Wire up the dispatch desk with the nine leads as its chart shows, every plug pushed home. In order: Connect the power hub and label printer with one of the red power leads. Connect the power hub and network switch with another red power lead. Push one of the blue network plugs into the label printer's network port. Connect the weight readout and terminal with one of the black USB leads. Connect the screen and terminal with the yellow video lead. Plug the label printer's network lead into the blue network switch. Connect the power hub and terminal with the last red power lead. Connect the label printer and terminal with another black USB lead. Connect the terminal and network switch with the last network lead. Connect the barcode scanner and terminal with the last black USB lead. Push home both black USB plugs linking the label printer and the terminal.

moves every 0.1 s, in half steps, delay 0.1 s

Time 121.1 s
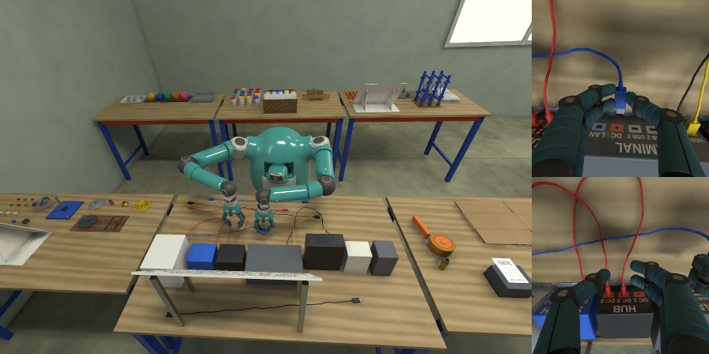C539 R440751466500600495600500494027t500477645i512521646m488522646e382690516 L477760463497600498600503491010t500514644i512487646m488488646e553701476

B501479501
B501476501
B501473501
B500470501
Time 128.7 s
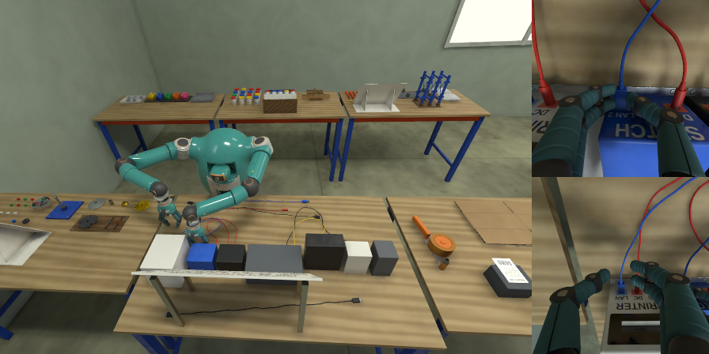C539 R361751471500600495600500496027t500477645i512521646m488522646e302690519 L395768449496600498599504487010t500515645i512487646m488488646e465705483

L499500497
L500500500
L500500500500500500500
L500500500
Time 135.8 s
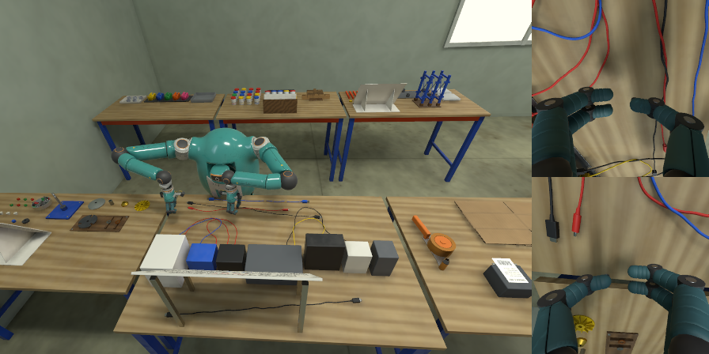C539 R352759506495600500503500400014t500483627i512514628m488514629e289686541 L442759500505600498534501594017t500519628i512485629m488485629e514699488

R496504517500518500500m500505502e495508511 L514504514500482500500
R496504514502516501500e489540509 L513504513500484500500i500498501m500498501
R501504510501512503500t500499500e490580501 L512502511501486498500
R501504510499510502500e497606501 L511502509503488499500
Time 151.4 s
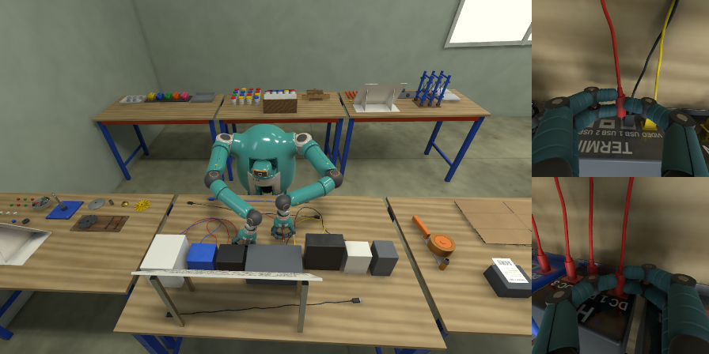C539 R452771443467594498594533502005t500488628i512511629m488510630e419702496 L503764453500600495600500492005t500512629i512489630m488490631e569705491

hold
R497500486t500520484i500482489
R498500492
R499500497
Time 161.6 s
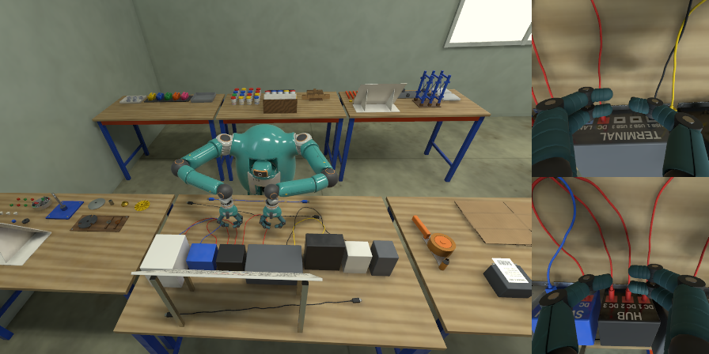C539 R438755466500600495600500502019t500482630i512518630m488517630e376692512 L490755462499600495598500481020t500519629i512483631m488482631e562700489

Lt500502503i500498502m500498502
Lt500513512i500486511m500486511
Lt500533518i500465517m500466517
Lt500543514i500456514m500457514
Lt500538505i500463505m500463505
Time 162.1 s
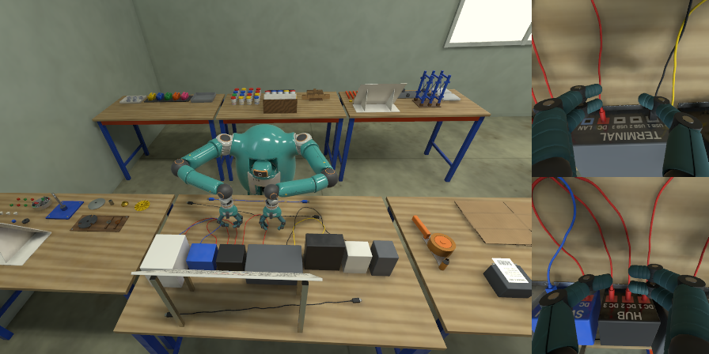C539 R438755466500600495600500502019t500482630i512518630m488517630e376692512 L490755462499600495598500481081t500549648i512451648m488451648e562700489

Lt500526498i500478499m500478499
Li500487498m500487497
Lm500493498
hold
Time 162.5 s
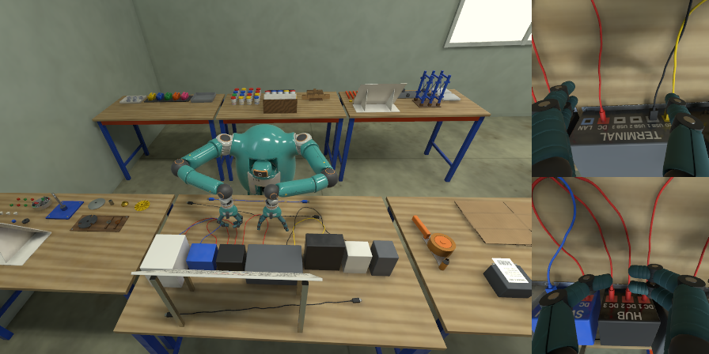C539 R438755466500600495600500502019t500482630i512518630m488517630e376692512 L490755462499600495598500481126t500575646i512426647m488427647e562700489

Rt500498503i500502503m500502503
Rt500486512i500514512m500514512
Rt500466518i500534518m500534518
Rt500456513i500543513m500543513
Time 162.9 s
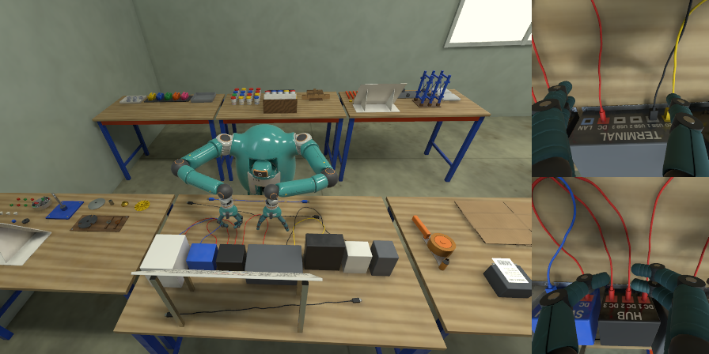C539 R438755466500600495600500502049t500467642i512533643m488533643e376692512 L490755462499600495598500481126t500576645i512426647m488426646e562700489

Rt500462504i500537504m500537504
Rt500474498i500522499m500523499
Ri500513498m500513498
hold
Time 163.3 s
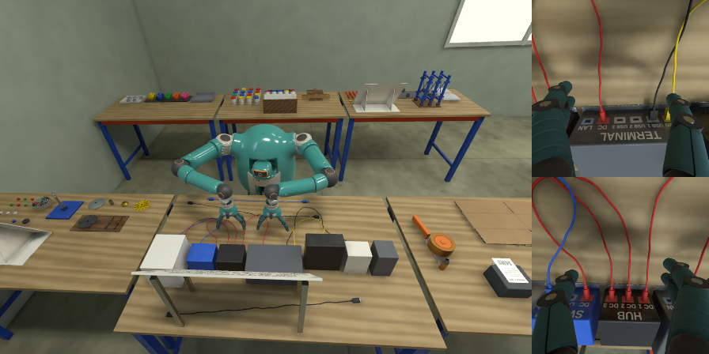C539 R438755466500600495600500502126t500426646i512571647m488571647e376692512 L490755462499600495598500481126t500576645i512426647m488426646e562700489

hold
R491500511500506500500t500509500i500491500m500492500 L508500506500492500500t500491500i500509500m500509500
R478500522500514500500t500512500i500488500m500489500e479490517 L519500511500486500500t500488500i500512500m500512500
R466502530500522500500t500510499i500489499m500490499e467488528 L528502516500480500500t500489500i500511500m500512500
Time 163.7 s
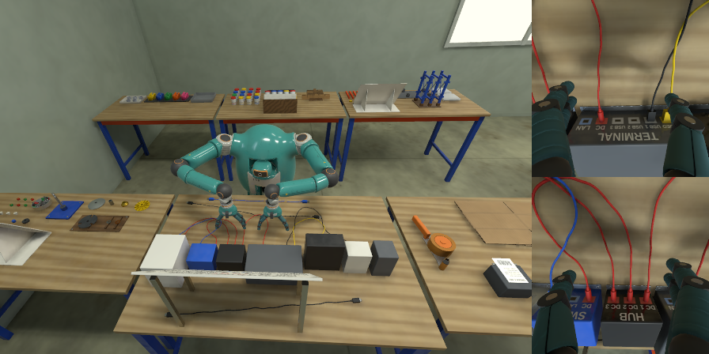C539 R435755469500600495600500496112t500435646i512563647m488564647e374691514 L493755463499600495599500488112t500566646i512436647m488436647e564700490

R458502537500528500500t500508499i500490499m500490499 L533502519502476501500t500492499i500510499m500511499
R455502542500530500500t500507500i500489500m500489500 L537504520502474501500t500493500i500510500m500511500
R457502543500530500500t500506500i500487500m500488500 L539504521501474498500t500494500i500511500m500512500
R457502543500530500500t500506500i500487500m500488500 L536502522501474498500t500494500i500511500m500513500
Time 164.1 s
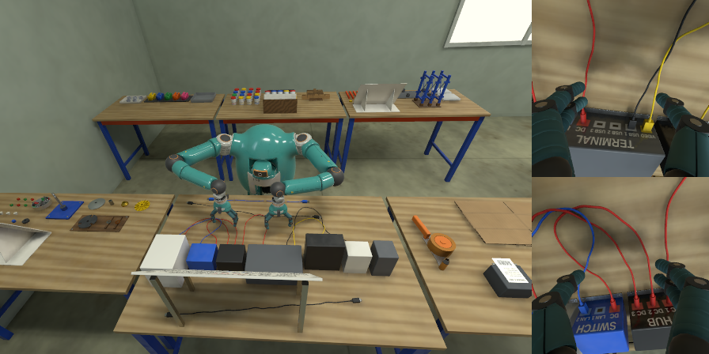C539 R426755478499600494596499473090t500443646i512550646m488551647e365689522 L501755468500600495600500508091t500557646i512448647m488450647e571701492

R455502542500530500500t500507500i500488500m500489500 L536502522502474501500t500493500i500511500m500512500
R455502542500530500500t500508500i500488500m500488500 L537502520502474501500t500492500i500511500m500512500
R455502542502530501500t500509500i500488500m500488500 L539502521500474500500t500491500i500512500m500512500
R455500542500530500500t500509500i500488500m500488500 L538502523500472500500t500491500i500512500m500512500
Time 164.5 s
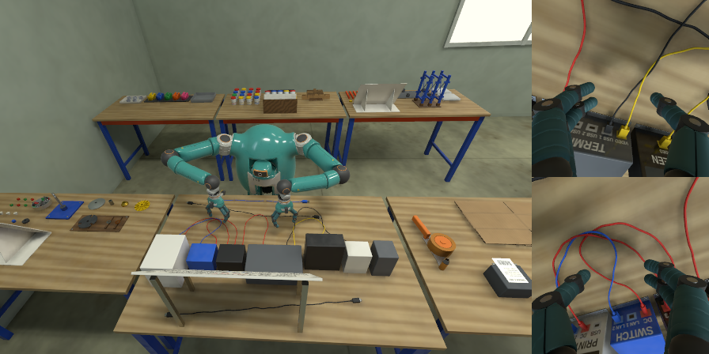C539 R417756486498600495589499455070t500451646i512537646m488538647e358687533 L508756472501600495597501525070t500549646i512460647m488463647e580701496

R455500542500530500500t500509500i500488500m500488500 L536502522502472501500t500491500i500512500m500512500
R455502542500530500500t500509500i500488500m500488500 L536502522502474501500t500491500i500512500m500512500
R456502541500530500500t500511500i500495500m500489500 L537502520500474500500t500489500i500512500m500505500
R456502541500530500500t500512500i500495500m500495500 L537502520500474500500t500488500i500506500m500505500
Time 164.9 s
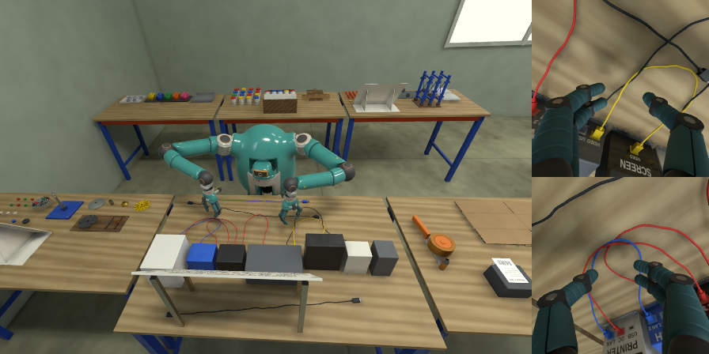C539 R407756495497600495576499436045t500463646i512524647m488524647e351685545 L516756476501600496590501544045t500537646i512474647m488476647e588700500

R457502543500530500500t500513500i500496500m500496500 L537502520502474501500t500488500i500505500m500504500
R457502543502530501500i500499500m500499500 L537502520502474501500t500491500i500501500m500501500
R455502542502528501500t500510497i500491498m500490498 L536502522500474500500t500490497i500510497m500509498
R455502542500530500500t500504500i500499500m500499500 L536502522500474500500t500496500i500501500m500501500
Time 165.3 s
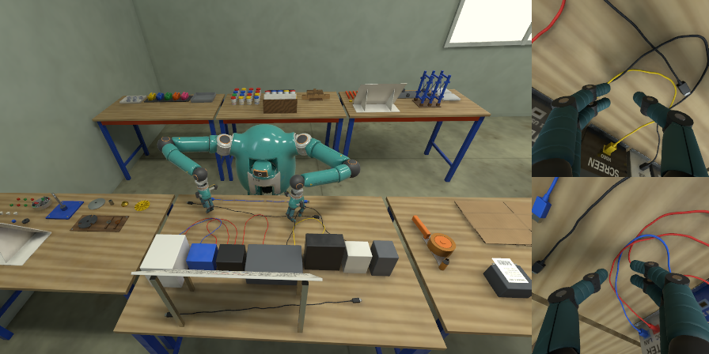C539 R396756506496600496558499419023t500477645i512518646m488518646e348681559 L525757481501600496578502563024t500523645i512482646m488482646e595699506

R455502542500530500500t500511497i500493498m500492498 L536502522502474501500t500491497i500507498m500507498e529486529
R458500542500530500500t500500501i500503501m500503501 L536502522502474501500t500481493i500513495m500513495
R456500541500530500500 L537502520500474500500t500501501i500497501m500497501
R455502542500530500500 L537502520500474500500t500507503
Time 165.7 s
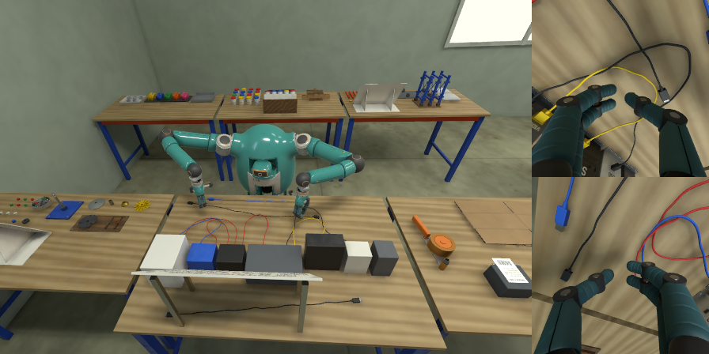C539 R388757514495600496540498409021t500480645i512519646m488518646e347676573 L532757485501600497566502575005t500511641i512489644m488489644e602696513

R455502542500530500500 L537502520500474500500
R458502542500528500500m500501500 L536502522500474500500
R457502543500528500500 L536502522502472501500
R455502542500530500500e514484562 L536502519502472501500
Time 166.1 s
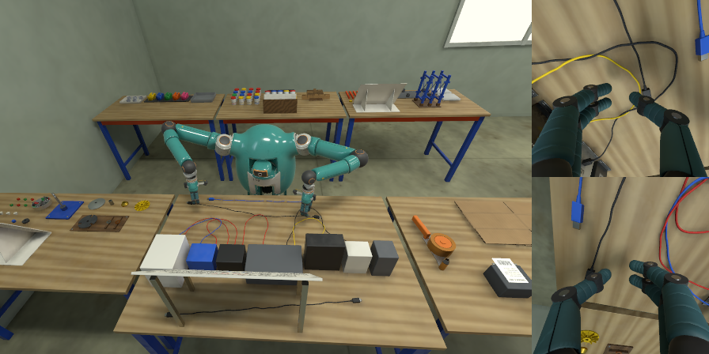C539 R378757523495600497519498402025t500478646i512520647m488520647e349671587 L540757490502600497549502587024t500521645i512480647m488480647e608694521

R457502539500530500500 L532504517500474500500
R465502532500530500500 L528506516500476500500
R471508529500528500500 L526510515500476500500
R468522529501524503500 L533524519500480500500
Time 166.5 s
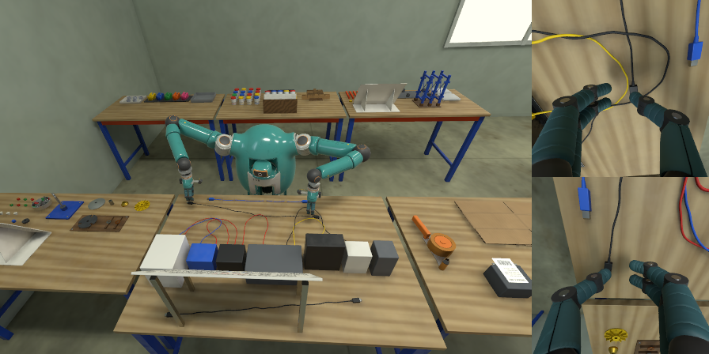C539 R369759532494600498495498400025t500478646i512520647m488520647e352668597 L548759494502600497529502596025t500521645i512480647m488480647e613691528

R465534532501522503500 L537536520500482500500
R472536527500518500500 L531536516500486500500
R481530518500514500500 L521528512500488500500
R489520509500508500500 L513518506
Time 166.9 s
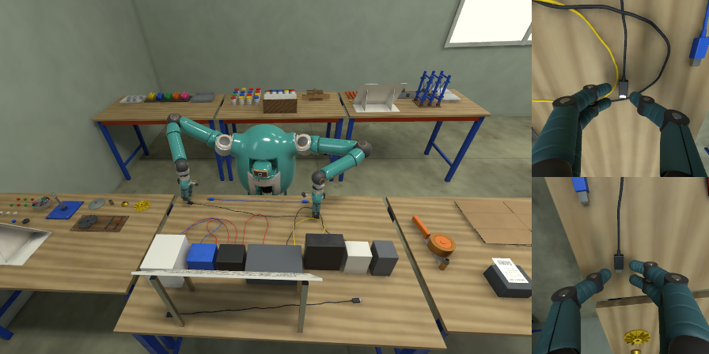C539 R364765537494600499483498401025t500478646i512520647m488520647e353667599 L553766497502600498520502598025t500521645i512480647m488480647e616691534

R495510504500504500500 L505510503500496500500
R499504502 L502506501
R500502500
hold
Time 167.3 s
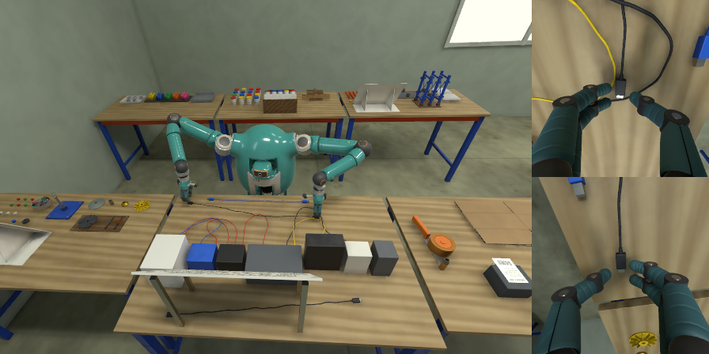C539 R364767537494600499481498402025t500478646i512520647m488520647e353667599 L554767497502600498518502598025t500521645i512480647m488480647e616691535

hold
hold
R501508498 L507502500
R504518498500502500500 L515504503
R505526496 L521506504
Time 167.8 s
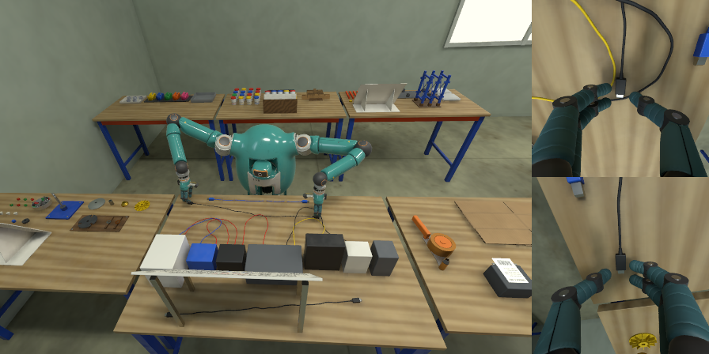C539 R364769537494600499481498402025t500478646i512520647m488520647e353668597 L556768497502600498518502598025t500521645i512480647m488480647e617690536

R505532496500502500500 L526508505500502500500
R504530498 L530510506
R503524499 L530510506
R500514500 L530510506500502500500
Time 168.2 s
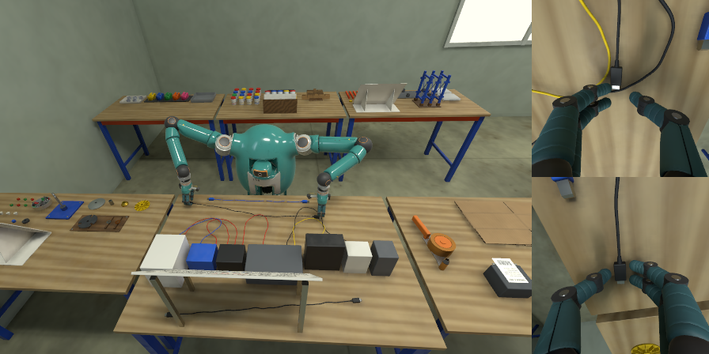C539 R365775536494600499480498402025t500478646i512520647m488520647e351670593 L563770498502600498519502598025t500521645i512480647m488480647e618688541

R499508502 L528510504
R500504500 L527512506
L523514506
L513518499
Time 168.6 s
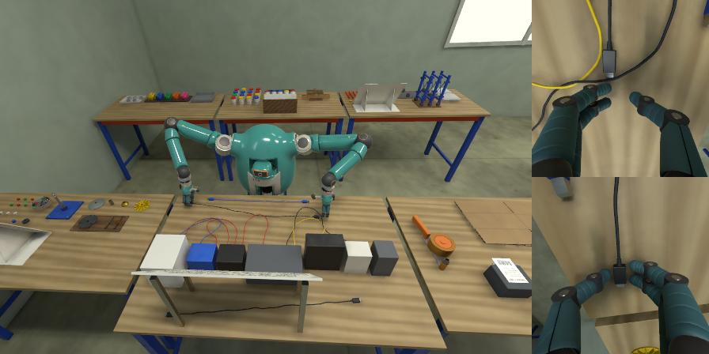C539 R365776536494600499480498402025t500478645i512520646m488520647e350670592 L568773499502600498520502598025t500521645i512480647m488480647e619685546

L504522493
L497516483
L492506476
L486500478
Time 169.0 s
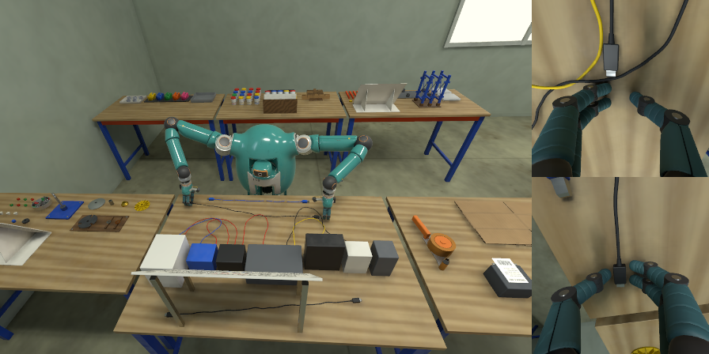C539 R365776536494600499480498402025t500478645i512520646m488520647e350670592 L567776496502600498520502598025t500522645i512480647m488480647e619688543

L476500489
L471500497
L469500503
L469500506
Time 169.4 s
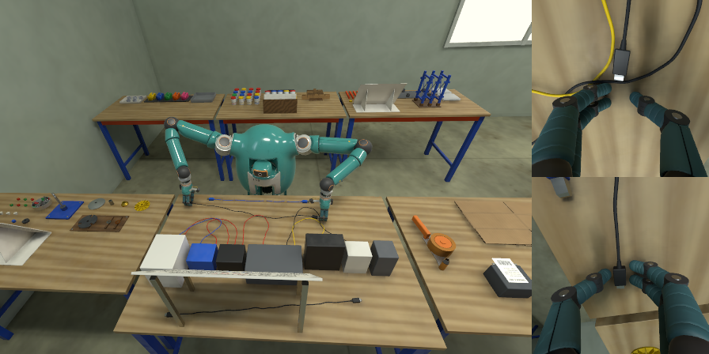C539 R365776536494600499480498402025t500478645i512520646m488520647e350670592 L562776495502600498520502598025t500522645i512480647m488480647e618692538

L469500506
Ri500501501 L471500504
L472500506e492506480
L477502506
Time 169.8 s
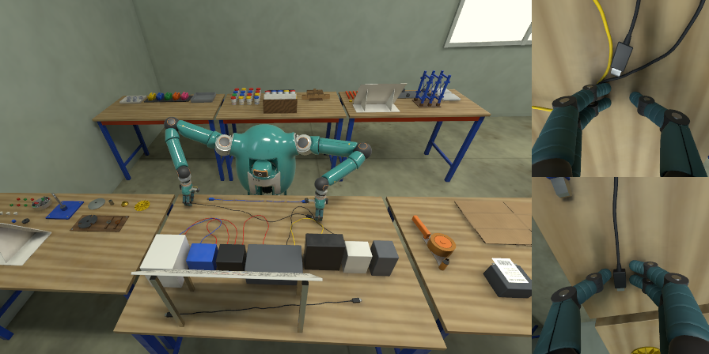C539 R365776536494600499480498402025t500478645i512520646m488520647e350670592 L555775497502600497520502598025t500522645i512479647m488480647e616694534

L482502502i500501499
L492502502
L500504500
hold
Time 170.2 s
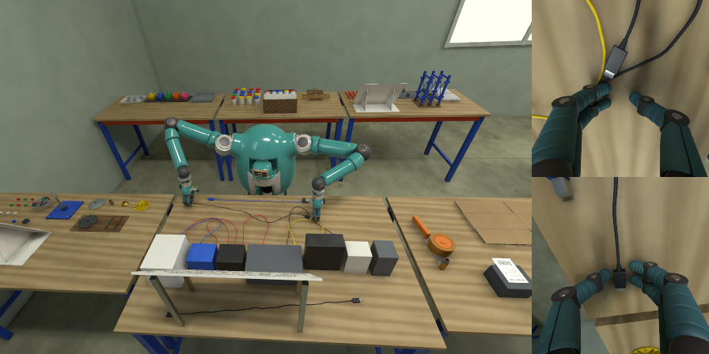C539 R365776536494600499480498402025t500478645i512520647m488520647e350670592 L554776497502600498520502598024t500521645i512480646m488480647e616695533

Ri500502501
Lt500501501
hold
hold
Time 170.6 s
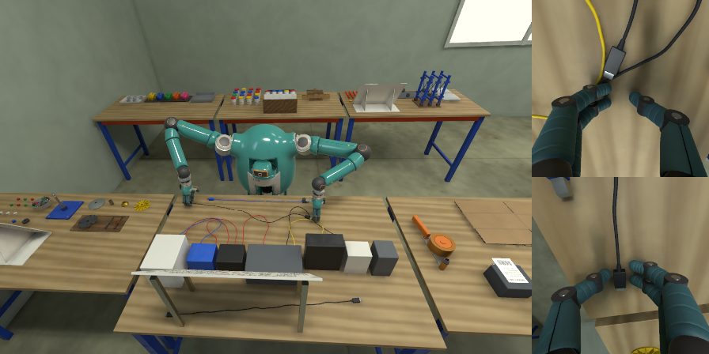C539 R365776536494600499480498402025t500478645i512520647m488520647e350670592 L554776497502600498520502598024t500521645i512480646m488480647e616695533

L503496499
L501484498t500502501i500500501
L500470500
Rt500501500 L500464500t500500499
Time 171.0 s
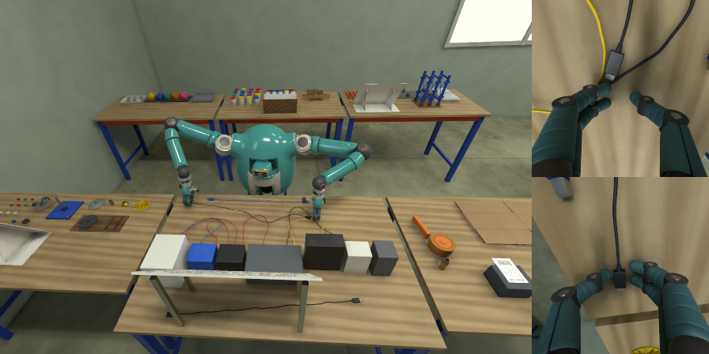C539 R365776536494600499480498402025t500478645i512520647m488520647e350670592 L554772497502600497520502598026t500522646i512480647m488480647e616693534

L500472500
Ri500503501 L498482499t500499500
hold
L500496500
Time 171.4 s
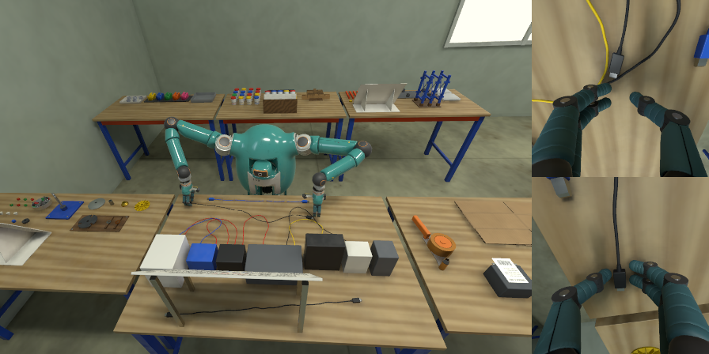C539 R365776536494600499480498402024t500479645i512520647m488520647e350670592 L554768497502600497520502598025t500521646i512480647m488480647e616691534

hold
hold
Rt500499500
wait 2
L492502502502504501500
L483504503502506501500
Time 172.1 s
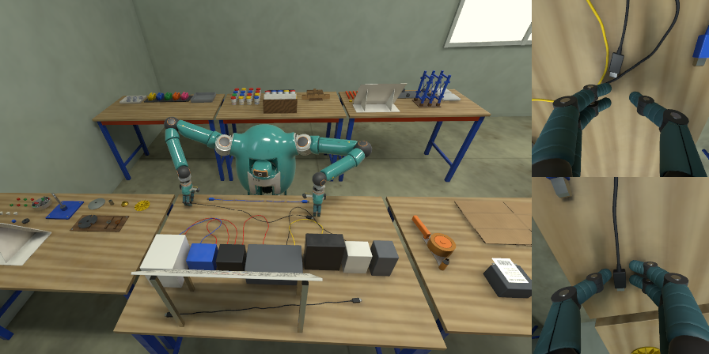C539 R365776536494600499480498402024t500479645i512520646m488520647e350670592 L553768497501600498522502598025t500521646i512480647m488480647e616691534

L474506507500508500500
L470506509500508500500
L467508509500510500500
L466508508500510500500
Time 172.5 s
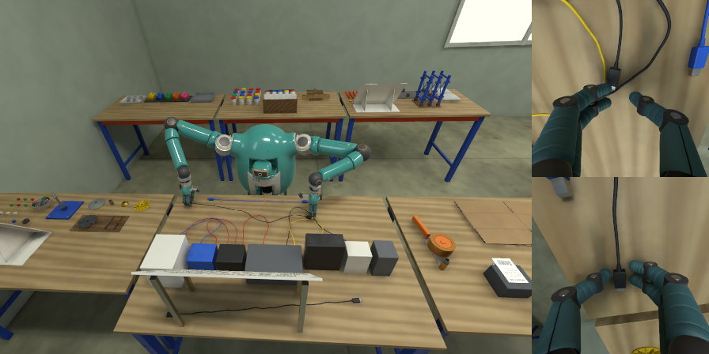C539 R365776536494600499480498402024t500479645i512520646m488520647e350670592 L547769499501600498528502596025t500521646i512480647m488480647e614695529

L465508510500510500500
Ri500504501 L465506510500510500500
L467506509500510500500
L466508508500510500500
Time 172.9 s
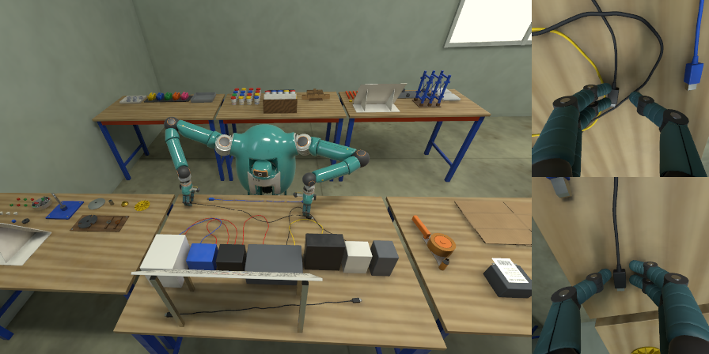C539 R365776536494600499480498402025t500479645i512520646m488520647e350670592 L539771502501600498535502593025t500521646i512480647m488480647e610700523

Rt500499501 L466508508500510500500
L467508509500510500500
L477518506
L489526502500504500500
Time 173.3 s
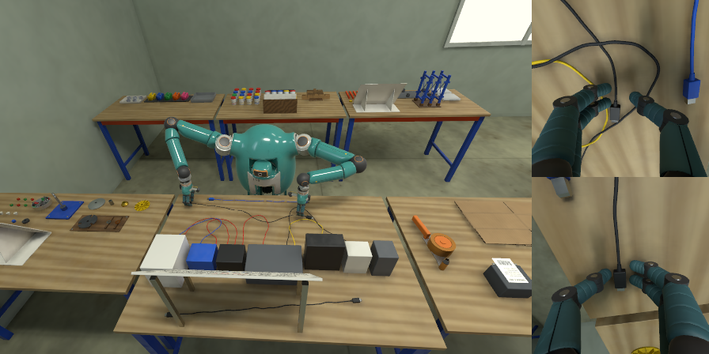C539 R365776536494600499480498402025t500479646i512521646m488520647e350670592 L533774503501600498541502591025t500521646i512480647m488480647e606705517

L503520492
L514508483
L525504481
Ri500502501 L531504482
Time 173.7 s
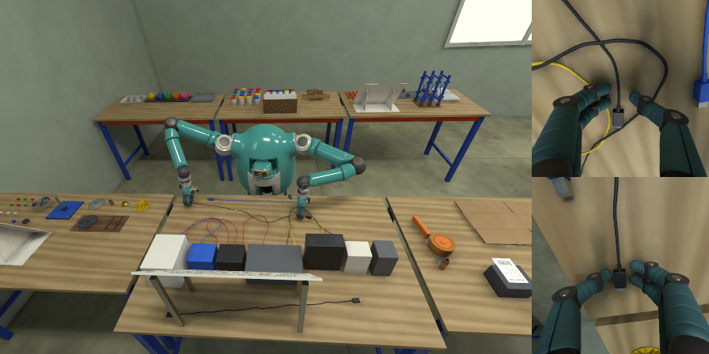C539 R365776536494600499480498402025t500479646i512521647m488520647e350670592 L536775500501600498542502591024t500521645i512480647m488480647e607705519

L534502484t500501500
L536502486
L534502484i500499499
Rt500498500 L534502484
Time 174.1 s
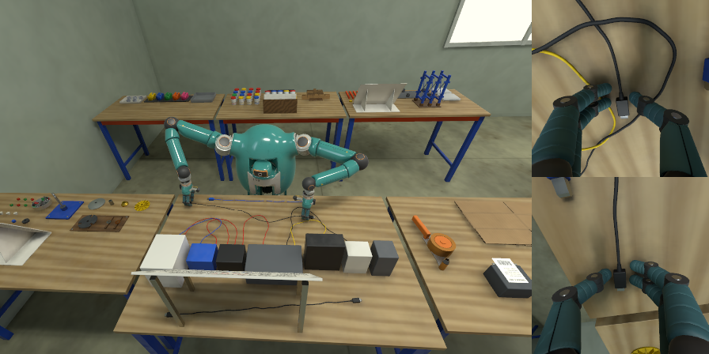C539 R365776536494600499480498402025t500479646i512521647m488520647e350670592 L543776497501600498542502591024t500521645i512480646m488480647e611702524

L534502484t500502500
L536502486
Ri500502501 L534500484
L529496488i500500501
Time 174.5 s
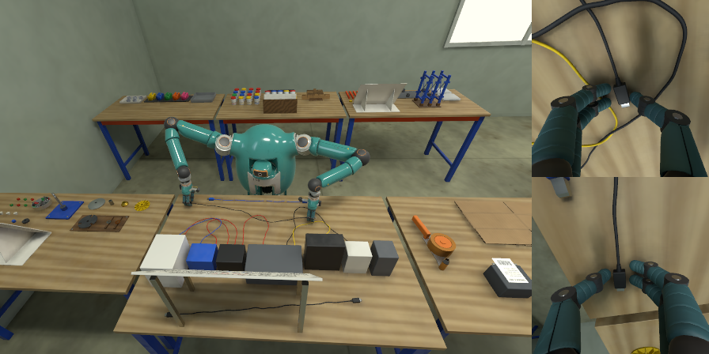C539 R365776536494600499480498402025t500478645i512521647m488520647e350670592 L550776494501600498542502591026t500522645i512479646m488480647e614698529

L512484496
Rt500499500 L492474502t500499500e498482499
L478474507i500501500
L473482511
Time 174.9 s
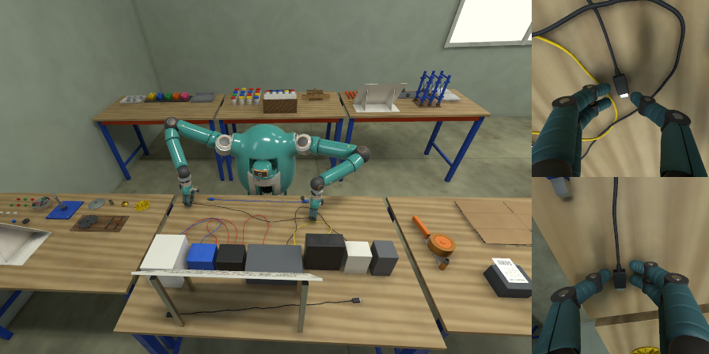C539 R365776536494600499480498402026t500477645i512521647m488520647e350670592 L548771495501600498541502591025t500522645i512479647m488480647e614695529

Rt500501500 L473490511
L476492511
L480496508
L487498506
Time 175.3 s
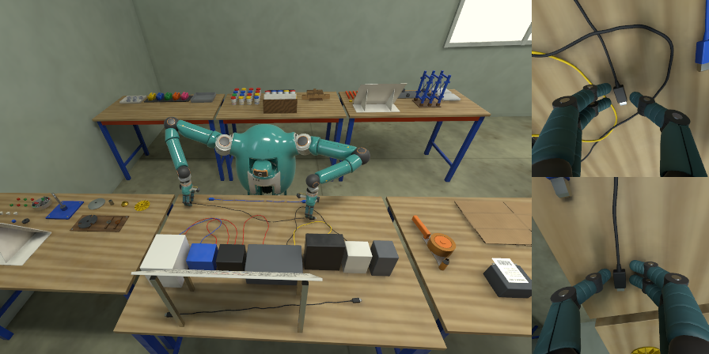C539 R365776536494600499480498402025t500478645i512521647m488520647e350670592 L544769497501600498542502591025t500522645i512479647m488480647e612697526

L493498503
hold
L498500499
Rt500501500 L498500499
Ri500501501
hold
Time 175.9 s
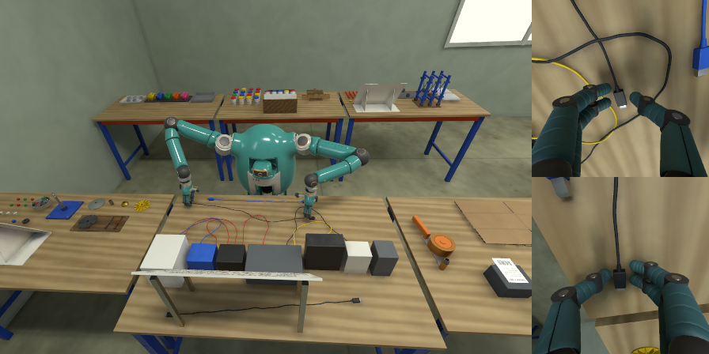C539 R365776536494600499480498402024t500479645i512521647m488520647e350670592 L543769497501600498541502591025t500522645i512479647m488480647e611697525

hold
L496502499500492500500
L493506500500482500500
Rt500499500 L489510498500474500500
L488512497500468500500
